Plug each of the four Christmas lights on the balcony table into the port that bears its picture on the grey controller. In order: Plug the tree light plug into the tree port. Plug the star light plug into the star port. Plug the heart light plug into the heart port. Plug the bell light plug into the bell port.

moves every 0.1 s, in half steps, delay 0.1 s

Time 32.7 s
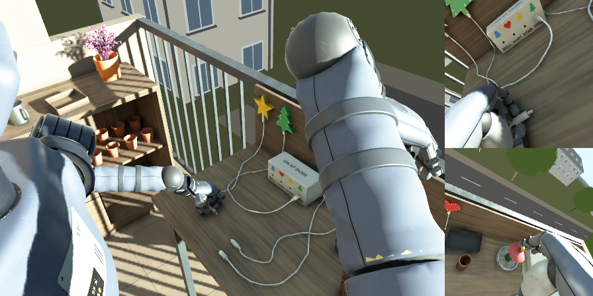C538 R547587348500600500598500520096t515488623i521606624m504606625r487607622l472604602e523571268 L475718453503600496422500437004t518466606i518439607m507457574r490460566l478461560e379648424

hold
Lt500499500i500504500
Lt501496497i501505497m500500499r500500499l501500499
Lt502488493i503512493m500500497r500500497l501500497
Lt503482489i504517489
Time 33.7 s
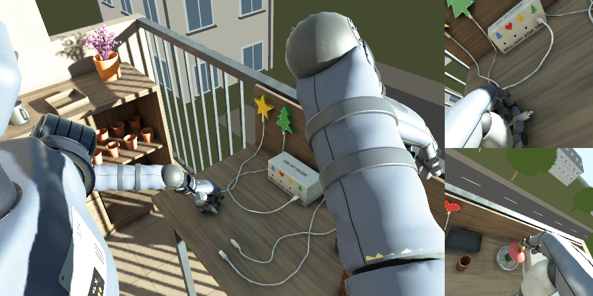C538 R547587348500600500598500520096t515488623i521606624m504606625r487607622l472604602e523571268 L475716453503600495424499436000t517463605i519443607m507457569r490460561l479461555e379647425

L549464499480454518500
L557470498476446518500m500500497r500499498l500499498
L559476498471442518500
L559484498469442514500
L558490497471442511500i504517488m500499499r500499499l500499499
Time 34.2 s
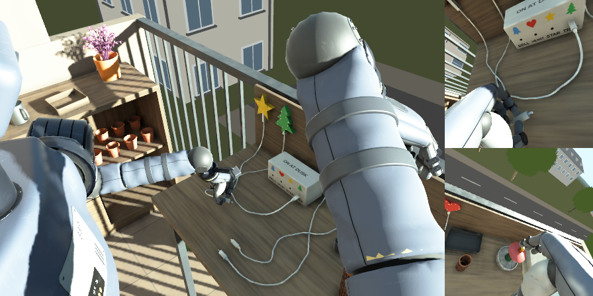C538 R547587348500600500598500520096t515488623i521606624m504606625r487607622l472604602e523571268 L488707452495596473459474412000t518463605i519443607m507457564r490459558l478460552e400657427

L559496495477440507500
L560500493486438504500
L561504491495434501500m500499499r500499499l500499499
L562508490499434502500
L562512490500436500500e577506466
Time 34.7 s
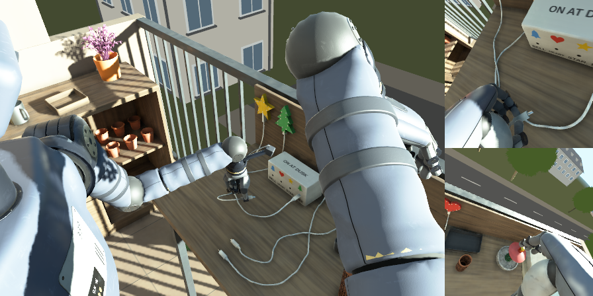C538 R547587348500600500598500520096t515488623i521606624m504606625r487607622l472604602e523571268 L505706450513590458515456412000t518463605i519443607m507456563r490458556l478459551e427664421

L556514491500440500500
L541510494502454501500
L526506495502472501500
L511502497501486498500
hold
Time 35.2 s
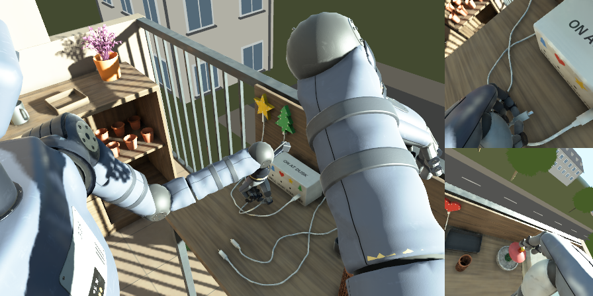C538 R547587348500600500598500520096t515488623i521606624m504606625r487607622l472604602e523571268 L519709448530590468555456429000t518463605i519443607m507455563r490458556l478458551e444664413

L499500502
hold
L503500502
L517502510499500502500
L534504522
